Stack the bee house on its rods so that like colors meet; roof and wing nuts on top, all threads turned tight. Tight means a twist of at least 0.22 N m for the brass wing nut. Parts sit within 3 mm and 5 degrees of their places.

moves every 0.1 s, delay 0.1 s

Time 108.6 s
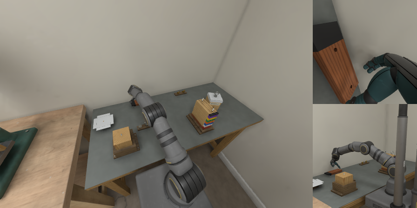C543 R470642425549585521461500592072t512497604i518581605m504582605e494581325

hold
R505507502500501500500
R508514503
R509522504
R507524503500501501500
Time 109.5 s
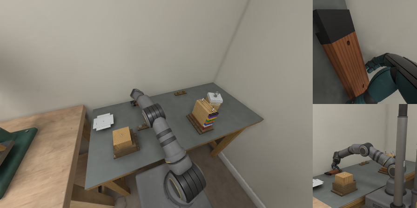C543 R472651426549585520462500593072t512497604i518581605m504582605e494585326

hold
Rt500505500i500497500m500497500
Rt500510500i500492500m500492500
Rt500514500i500488500m500488500
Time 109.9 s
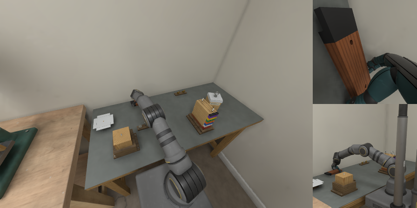C543 R472652426549585520462500593061t512503604i518577605m504577605e494585326

Rt500512500i500488500m500488500
Rt500501500i500495500m500499500
Rt500509500i500496500m500499499
Rt501524498i500488500m500494499
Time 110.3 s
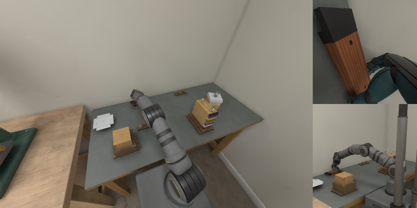C543 R472651426549585520462500593055t512505604i517573605m504573605e494585326

Rt503537492i500479497m500488498
Rt503538490i500476496m500486498
Ri500474496
Rm500485498
hold
Rm500485497
hold
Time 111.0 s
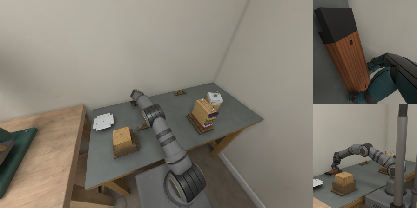C543 R472651426549585520462500593052t512509605i518573605m503573605e494585326

hold
R502490499500499500500t503535490i499476496m500486497
R505479497500498500500
R516467491500493500500t503534491m500487498
R528462483500487500500
R541460475500481500500i500477497
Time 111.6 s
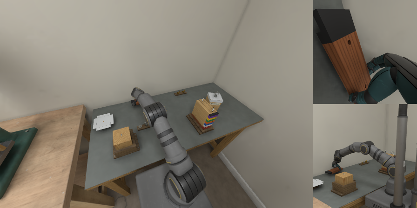C543 R476644424547585523457500590052t513508605i517573605m503573605e497576323

R549460470500478500500t502533492i500478497
R552460467499476500500
R553460467499476501500
R552460467500476500500
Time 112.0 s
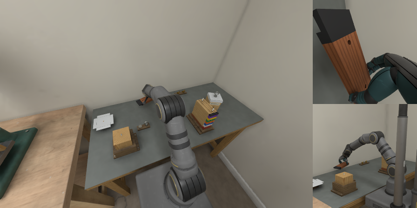C543 R490632415540585533436500577052t513508605i517573605m503573605e514559313

R551461469500477500500e565475463
R550461470500477500500e558482462
R549462471500477500500e549487461
R550461471500476500500e543491461
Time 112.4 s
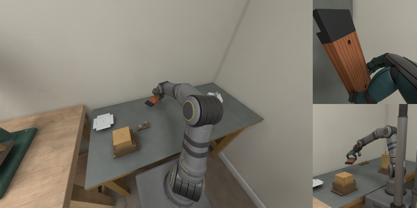C543 R508619404530585543418501557052t513508605i517573605m503573605e532552301

R551460470500475501500
R552459469500475501500
R553459468500474501500
R554460468501474501500
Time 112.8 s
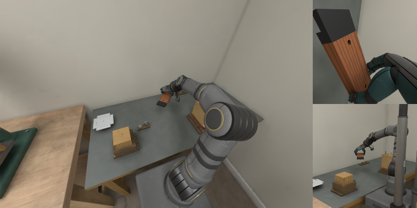C543 R521609396520585548407501537052t513508605i517573605m503573605e543550290

R556464467500474501500
R558468467500475502500
R559472466500475502500
R560477465500475501500
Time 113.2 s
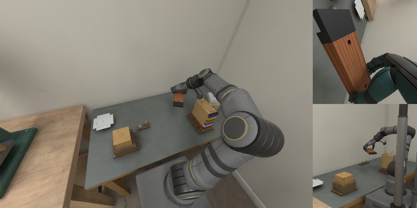C543 R538599386505585552401500510052t513508605i517573605m503573605e552553284

R561481465500475501500
R562486465500475500500
R561490466499476501500
R555495469499479501500
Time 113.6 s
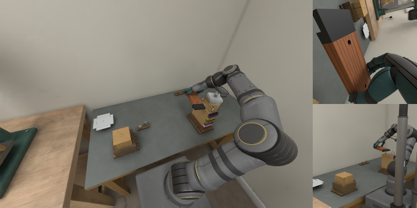C543 R555594375491585552401500484052t513508605i517573605m503573605e562559283

R545497474499483501500
R532499482499488500500
Rt501533492m501488498
R508500496
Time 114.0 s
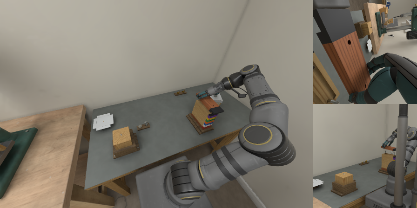C543 R567593368483585550405499468052t513508605i517573605m503573605e567564285

hold
R501500500
hold
R501500502
R504501508499500500500
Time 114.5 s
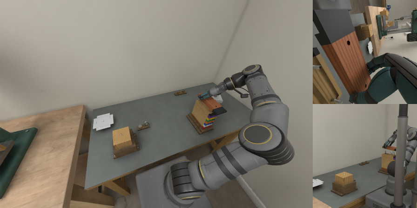C543 R568593367483585549405499468052t512509604i517573605m504573605e568564285

R508503515498500499500
R511505522497501499500
R512508524497501499500
R510511519497501499500
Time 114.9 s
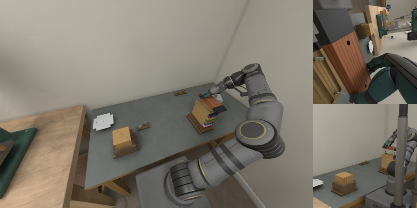C543 R571595373483587547405499468052t512509604i517573605m504573605e569568293

R507513513
R503515507
R501515503
R500512501
